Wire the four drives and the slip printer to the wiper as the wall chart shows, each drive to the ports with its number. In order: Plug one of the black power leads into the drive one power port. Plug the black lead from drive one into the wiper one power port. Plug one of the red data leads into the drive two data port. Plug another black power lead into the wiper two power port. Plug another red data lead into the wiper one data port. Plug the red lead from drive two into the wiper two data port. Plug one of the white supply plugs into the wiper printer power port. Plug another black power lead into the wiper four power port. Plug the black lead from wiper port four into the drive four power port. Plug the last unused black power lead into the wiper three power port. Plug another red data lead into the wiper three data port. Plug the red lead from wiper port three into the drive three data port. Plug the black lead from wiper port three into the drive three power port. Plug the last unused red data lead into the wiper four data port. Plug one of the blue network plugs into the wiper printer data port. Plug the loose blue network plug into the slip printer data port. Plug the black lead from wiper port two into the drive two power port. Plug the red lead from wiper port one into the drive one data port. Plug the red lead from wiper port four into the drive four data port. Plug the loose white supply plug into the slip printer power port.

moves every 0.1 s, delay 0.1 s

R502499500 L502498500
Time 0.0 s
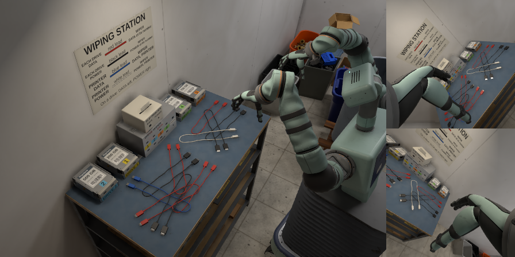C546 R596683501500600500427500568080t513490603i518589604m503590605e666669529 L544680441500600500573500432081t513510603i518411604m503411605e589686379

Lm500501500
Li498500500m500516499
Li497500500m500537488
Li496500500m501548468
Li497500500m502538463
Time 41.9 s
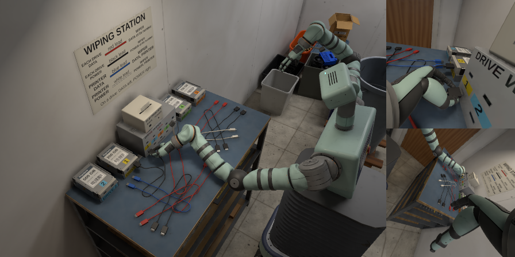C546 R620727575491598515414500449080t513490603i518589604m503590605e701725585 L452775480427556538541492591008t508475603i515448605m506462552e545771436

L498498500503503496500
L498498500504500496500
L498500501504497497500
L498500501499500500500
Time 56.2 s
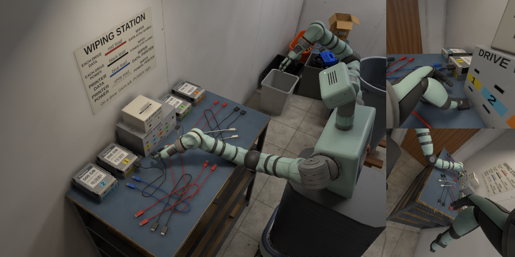C546 R620727575491598515414500449080t513490603i518589604m503590605e702725585 L457775476436563544556500583020t513483605i513438605m505464562e567776465

hold
hold
Le501495505
L500498499e504488514
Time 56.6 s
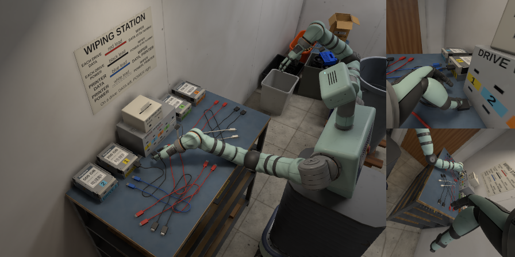C546 R620727575491598515414500449080t513490603i518589604m503590605e702725585 L456775476435563544556500583020t513483605i513438605m505464562e567775466

Le506483518
Le506480518
Le506478517
Le504477516
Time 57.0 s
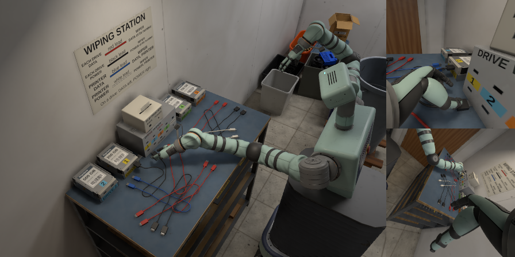C546 R620727575491598515414500449080t513490603i518589604m503590605e702725585 L456775476436563544556500583020t513483605i513438605m505464562e570767474

Le503481512
hold
hold
L501499498
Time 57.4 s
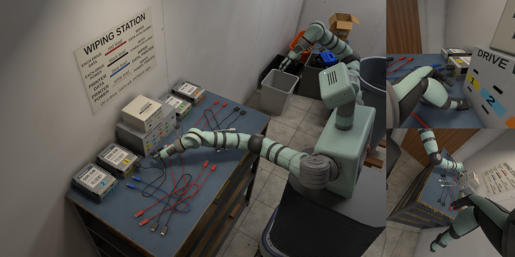C546 R620727575491598515414500449080t513490603i518589604m503590605e701725585 L456775476436563544556500583020t513483605i513438605m505464562e571762477

Le497508494
Le494520485
Le491526479
L500499498e490526476
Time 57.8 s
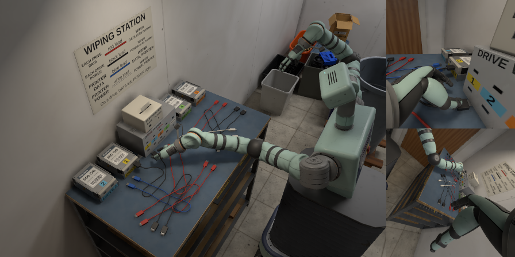C546 R620727575491598515414500449080t513490603i518589604m503590605e701725585 L456775476435563543556500583020t513483605i513438605m505464562e569769472

Le488523474
Le487520472
Le486517470
Le485514469
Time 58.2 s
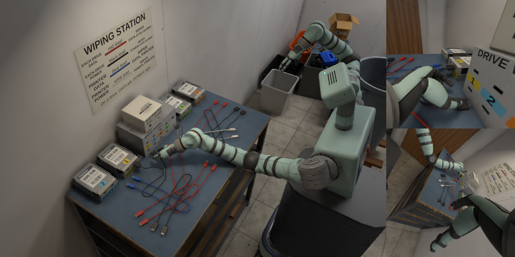C546 R621727575491598515414500449080t513490603i518589604m503590605e702725585 L456774477435563543556501583020t513483605i513438605m505464562e564778461

L500499498500500500500
hold
hold
hold
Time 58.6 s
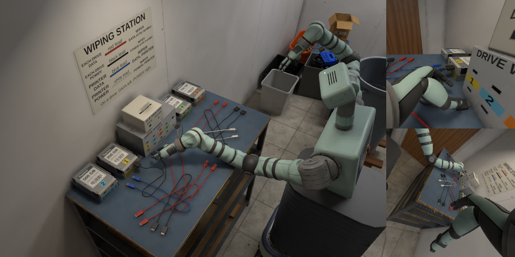C546 R620727575491598515414500449080t513490603i518589604m503590605e701725585 L456775477435563543556501583020t513483605i513438605m505464562e565778461

hold
hold
L500496497501500501500
L497487492502499503500e493499493
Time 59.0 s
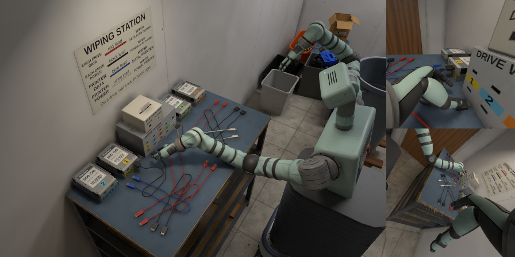C546 R620727575491598515414500449080t513490603i518589604m503590605e702725585 L456774477435562544556501583020t513483605i513438605m505464562e565778461

L493472483505497506500e486499484
L490456474508495509500e479498476
L491441469509496513500e474496467
L497432470509498515500e471495457
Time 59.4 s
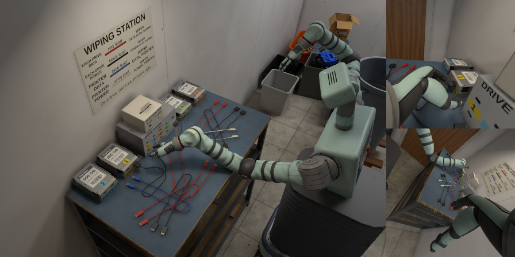C546 R620727575491598515414500449080t513490603i518589604m503590605e702725585 L452756467425548545551499586020t513483605i513438605m505464562e556777451

L506430476509501515500e471492449
L514437486506505514500e472488442
L522451497501508511500e476483436
L528472505496510506500e481479434
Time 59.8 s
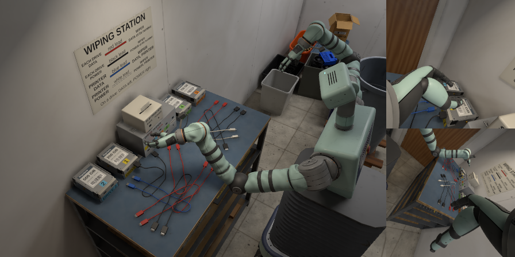C546 R620727575491598515414500449080t513490603i518589604m503590605e702725585 L459727462420528553556505583020t513483605i513438605m505464562e544772427

L530496508492510500500e487475434
L530520505488508494500e493471437
L528537497486505489500e499469443
L525546488485503487500e503469450
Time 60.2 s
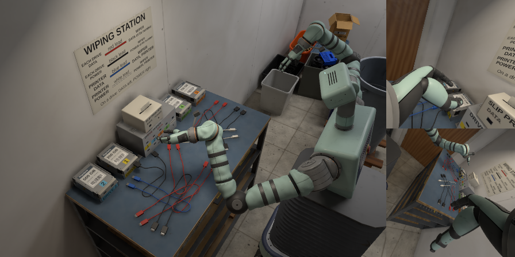C546 R620727575491598515414500449080t513490603i518589604m503590605e702725585 L470736464427542554564513576020t513483605i513438605m505464562e541761399

L521546480485500486500e505472459
L518540477487498487500e505476470
L514530479490497490500e505482480
L508517486494498494500e503489490
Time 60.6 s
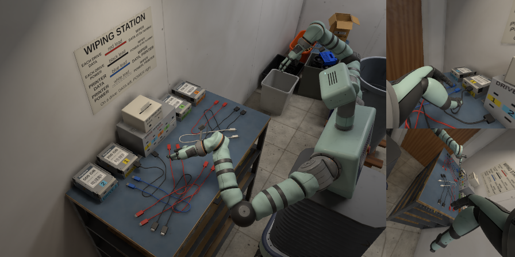C546 R620726575491598515414500449080t513490603i518589604m503590605e701725585 L478755454435563541564517575020t513483605i513438605m505464562e543751385

L504506494
L502500498499500498500
hold
hold
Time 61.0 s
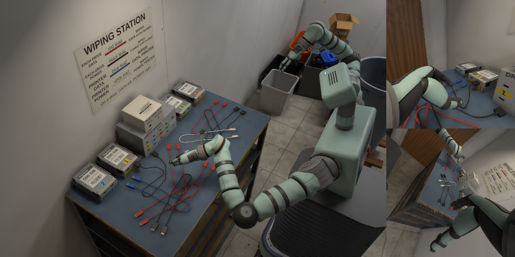C546 R620727575491598515414500449080t513490603i518589604m503590605e701725585 L479756453436565540564517575020t513483605i513438605m505464562e544749383

hold
hold
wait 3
L496502507501501499500t500501500e497511511
L489507516503501498500e495522522
